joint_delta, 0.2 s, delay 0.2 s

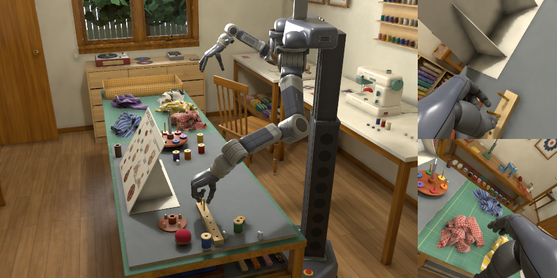R joints 84 68 -63 108 76 -84 -1, 440 -363 318, 0 0 -100, 97 26 0, 96, tips 15 -12 123, 21 106 124, 4 106 125, -13 107 122, -28 104 102. L joints 84 50 -52 50 70 -68 -65, 415 607 76, 0 0 -100, -98 18 0, 8, tips 15 -30 124, 15 -63 125, 6 -43 74, -10 -40 66, -21 -39 59. Torso joints 726. Base. Camera 300 1837 841, 7 -92 -39, -100 -7 -2

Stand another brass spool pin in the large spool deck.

L500499500501499500501493t500495500i500504500m500500500r500500500l500500500 B500500500
